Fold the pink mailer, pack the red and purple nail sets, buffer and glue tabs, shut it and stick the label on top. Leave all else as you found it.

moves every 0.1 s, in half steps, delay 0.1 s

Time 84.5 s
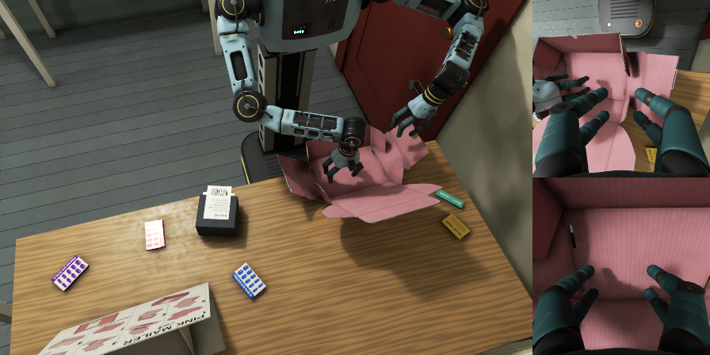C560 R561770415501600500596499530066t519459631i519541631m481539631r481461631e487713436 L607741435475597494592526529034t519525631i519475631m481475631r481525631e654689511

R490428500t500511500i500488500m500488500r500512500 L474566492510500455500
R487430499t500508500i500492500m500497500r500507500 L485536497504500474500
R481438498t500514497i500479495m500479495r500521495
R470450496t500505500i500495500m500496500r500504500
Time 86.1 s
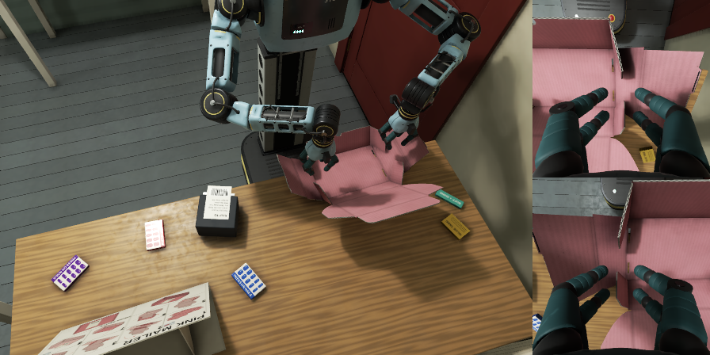C560 R538751409500600500595500530033t519475631i519525631m481525631r481476631e466708432 L603751433500600500595500530034t519525631i519475631m481475631r481525631e647697496

hold
hold
R497498503 L499500504
hold
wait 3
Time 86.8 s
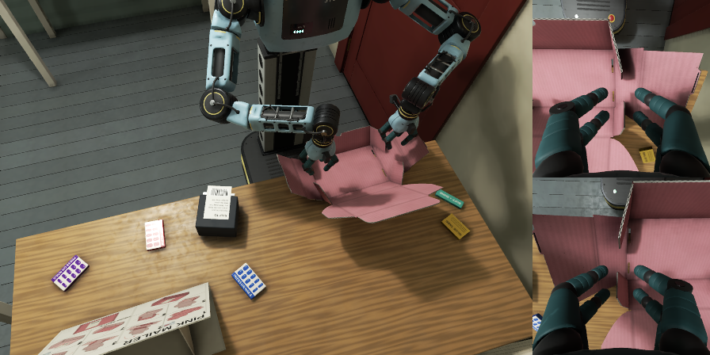C560 R538751409500600500596500530033t519475631i519525631m481525631r481476631e466708432 L603751434500600500595500530034t519525631i519475631m481475631r481525631e647697497

R496526501t500502500i500497500m500497500r500503500
R496550499t500506499i500491498m500491498r500509498
R496570499t500503499i500496499m500496499r500504499
R496572499t500507499i500490498m500490498r500509498
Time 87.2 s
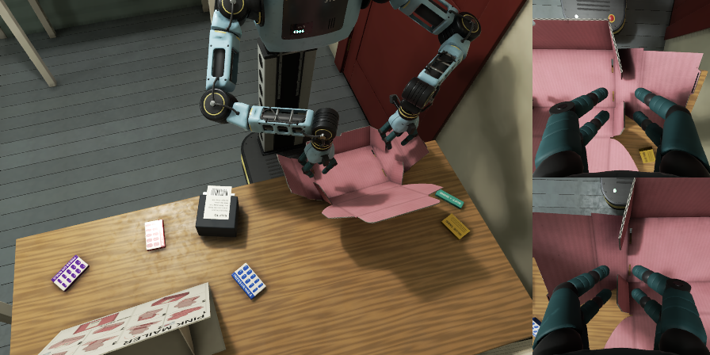C560 R538756409500600500596500530026t519478630i519521630m481521630r481480630e465709432 L603751434500600500595500530034t519525631i519475631m481475631r481525631e647697497

R498564500t500503501i500498501m500498501r500502501
R500550502
R503530503t500503501i500499502m500499502r500501502
R505514505t500504500i500497501m500497501r500503501
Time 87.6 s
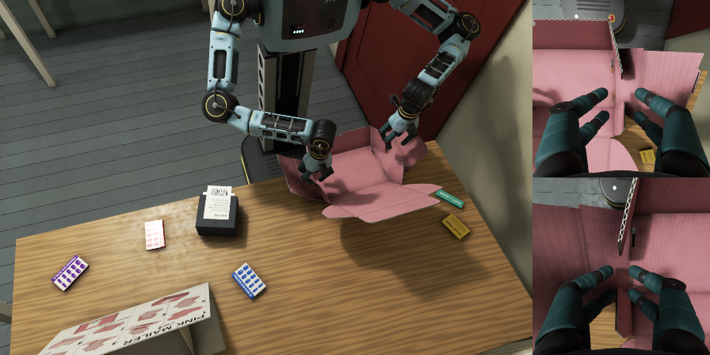C560 R538767409500600500595500530019t519482631i519517630m481517630r481483630e466712435 L603751434500600500595500530034t519525631i519475631m481475631r481525631e647697497

R507502505t500505500
R510500506t500505500i500495500m500495500r500505500
R512498506t500505500i500495500m500495500r500505500
R509498504t500505500i500495500m500495500r500505500
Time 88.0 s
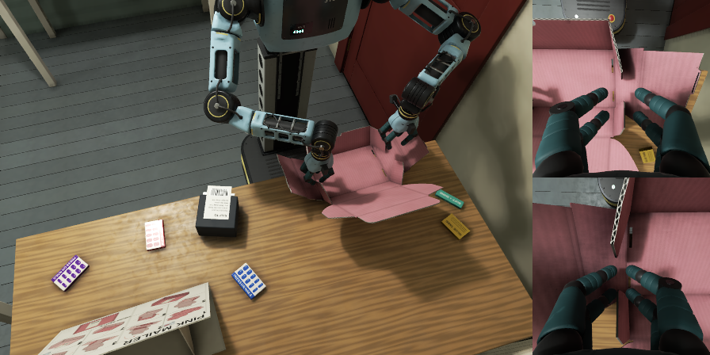C560 R540768409500600500596500530009t519488631i519513631m481513631r481487631e467713435 L603751434500600500595500530034t519525631i519475631m481475631r481525631e647697497

R507498503t500505500i500495500m500495500r500505500
R503500503t500505500i500495500m500495500r500505500
R501508504t500504500i500495500m500495500r500505500
R501518506t500501499i500497499m500497499r500503499
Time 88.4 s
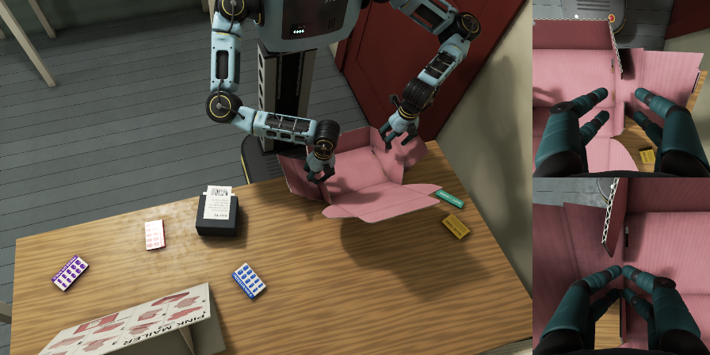C560 R541768409500600500596500530000t519493631i519508631m481508631r481491632e468713435 L603751434500600500595500530034t519525631i519475631m481475631r481525631e647697497

R504524507t500505497i500491495m500491495r500510495
R506526507t500502498i500496497m500496497r500505497
R508526506m500496498
R508526508
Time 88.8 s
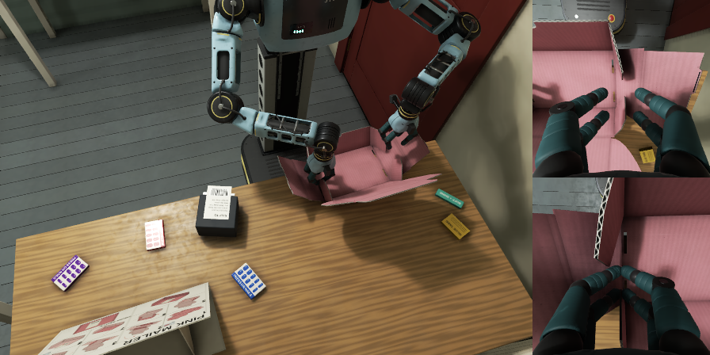C560 R542772410500600500596500530000t519494630i519507630m481507631r481492631e469714436 L603751434500600500595500530034t519525631i519475631m481475631r481525631e647697497

R508524508t500504498i500494497m500493497r500507496
R508524508t500509496i500487493m500486493r500514493
R506526509t500511495i500482491m500482491r500519491
R506526507t500511495r500518491
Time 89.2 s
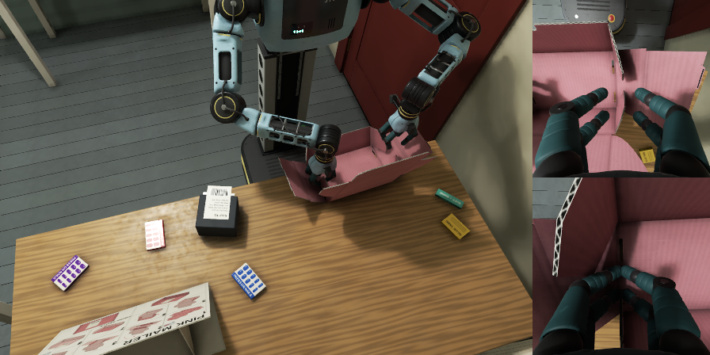C560 R543776412500600500596500530000t519495630i519506630m481507630r481492630e471715437 L603751434500600500595500530034t519525631i519475631m481475631r481525631e647697497

R503520503m500483491
hold
hold
hold
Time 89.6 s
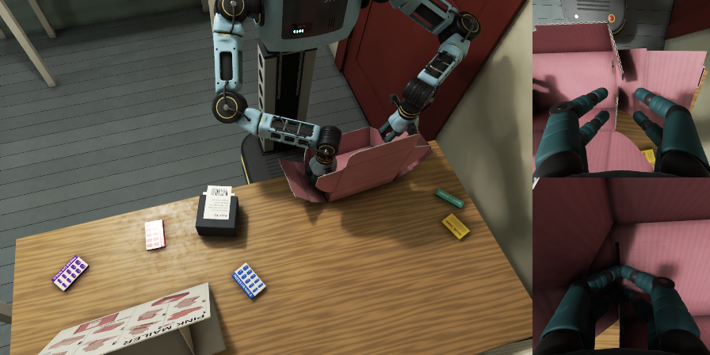C560 R544779412500600500596500530000t519495630i519506630m481506630r481493630e472716437 L603751434500600500595500530034t519525631i519475631m481475631r481525631e647697496

L497530503500498500500m500501499
L495562505500496500500t500496499i500506499m500507498r500495499
L495584505500494500500t500498500i500502500m500502500r500498500
L495586505t500496499i500506499m500506499r500494499
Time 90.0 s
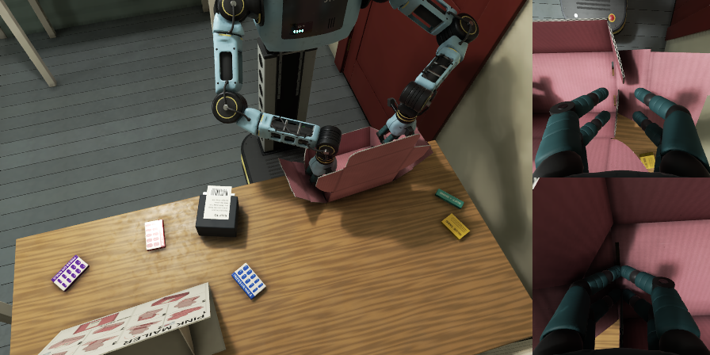C560 R544779412500600500596500530000t519495630i519506630m481506630r481493630e472716437 L603758434499600500595501531031t519524631i519477631m481478630r481523630e647698497

L495572505t500497501i500503501m500503501r500497501
L495556503t500496501i500504501m500504501r500497501
L494532501t500496501i500503501m500504501r500497501
L492514500t500495500i500505500m500505500r500496500
